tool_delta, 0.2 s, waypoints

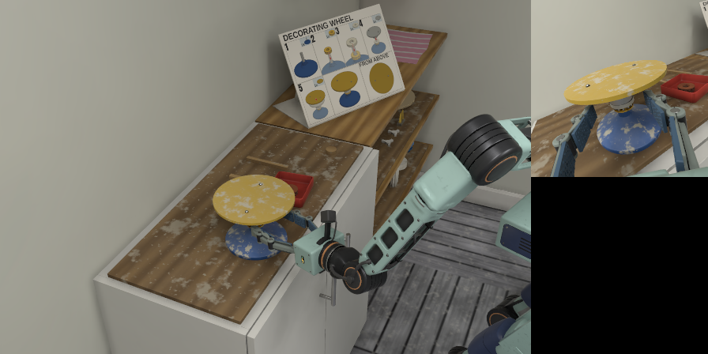R -14 914 1152, -63 13 77, 77 -1 64, 82. Camera 1018, -2 56 83, 100 4 0

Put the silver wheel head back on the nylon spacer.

R498501447499495500535
